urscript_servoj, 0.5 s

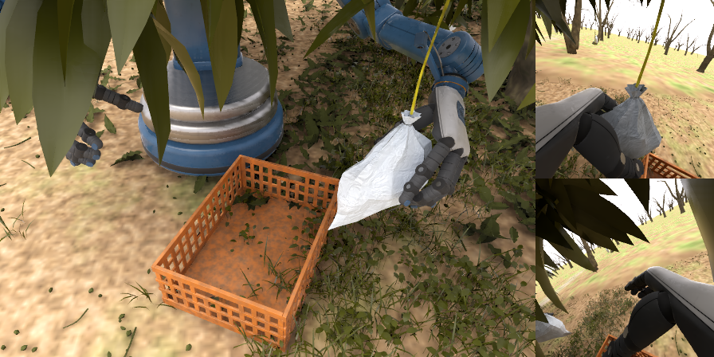R joints 24 46 -40 109 31 -27 90, 769 -128 557, 28 84 -46, 96 -29 5, 136, tips 21 -15 175, 30 148 177, 6 149 178, -18 150 173, -40 147 146. L joints 33 35 -11 67 73 -56 12, 899 407 495, 12 -70 -70, -98 -18 1, 108, tips 21 -6 177, 29 -141 179, 6 -128 178, -17 -128 173, -39 -134 152. Torso joints 28. Camera 1439 125 956, -76 6 -64, 9 100 -1
servoj([0.4192, 0.7965, -0.6925, 1.9042, 0.5385, -0.4787, 1.5724]) # right
rq_move(0) # right
set_thumb([0.021, -0.015, 0.175]) # right
set_index([0.030, 0.148, 0.177]) # right
set_middle([0.006, 0.149, 0.178]) # right
set_ring([-0.018, 0.150, 0.173]) # right
set_little([-0.040, 0.147, 0.146]) # right
servoj([0.5828, 0.6057, -0.1835, 1.1690, 1.2799, -0.9776, 0.2102]) # left
rq_move(54) # left
set_thumb([0.021, -0.006, 0.177]) # left
set_index([0.029, -0.141, 0.179]) # left
set_middle([0.006, -0.128, 0.178]) # left
set_ring([-0.017, -0.128, 0.173]) # left
set_little([-0.039, -0.134, 0.152]) # left
set_torso([0.028])

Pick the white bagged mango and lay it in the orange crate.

servoj([0.5829, 0.6056, -0.1831, 1.1684, 1.2809, -0.9779, 0.2094]) # left
rq_move(75) # left
set_thumb([0.021, -0.013, 0.177]) # left
set_index([0.029, -0.146, 0.177]) # left
set_middle([0.006, -0.118, 0.178]) # left
set_ring([-0.017, -0.118, 0.172]) # left
set_little([-0.039, -0.126, 0.155]) # left
